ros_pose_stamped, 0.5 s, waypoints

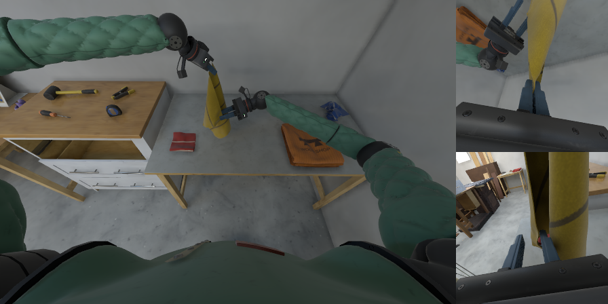R 745 33 1051, -17 94 -30, 98 17 0, 29. L 784 63 1249, 45 -49 -74, 74 67 0, 2. Base. Head 0 53. Camera 140 1 1552, 60 0 -80, 0 -100 0
right_pose: {position: {x: 0.7446, y: 0.0330, z: 1.0508}, orientation: {x: -0.519, y: -0.619, z: -0.378, w: 0.452}}
right_gripper: {position: 0.0288}
left_pose: {position: {x: 0.7837, y: 0.0625, z: 1.2486}, orientation: {x: 0.377, y: 0.854, z: -0.144, w: 0.328}}
left_gripper: {position: 0.0019}
base: {forward: 0.0000, left: 0.0000, turn_left: 0.000}
head: {pan: 0.000, tilt: 0.919}

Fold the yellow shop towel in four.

right_pose: {position: {x: 0.7440, y: 0.0308, z: 1.0383}, orientation: {x: -0.512, y: -0.624, z: -0.372, w: 0.457}}
left_pose: {position: {x: 0.7836, y: 0.0626, z: 1.2489}, orientation: {x: 0.378, y: 0.854, z: -0.144, w: 0.328}}
left_gripper: {position: 0.0000}
base: {forward: -0.0001, left: 0.0000, turn_left: 0.000}
head: {pan: -0.001, tilt: 0.919}
